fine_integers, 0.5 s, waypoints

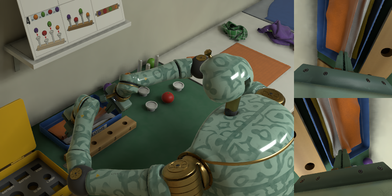R 683 -45 47, 48 0 -88, 88 0 48, 2. L 685 167 49, 48 1 -88, -88 1 -48, 3. Base. Camera -288 949 1172, 49 -63 -60, -75 -66 7
68330,-4546,4715,19434,19396,4962,220,68528,16658,4862,-19334,19406,-4843,274,0,0,0

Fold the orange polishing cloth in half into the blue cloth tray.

67751,-4612,4511,19489,19429,4866,0,68010,16759,4593,-19407,19403,-4726,579,12,60,0
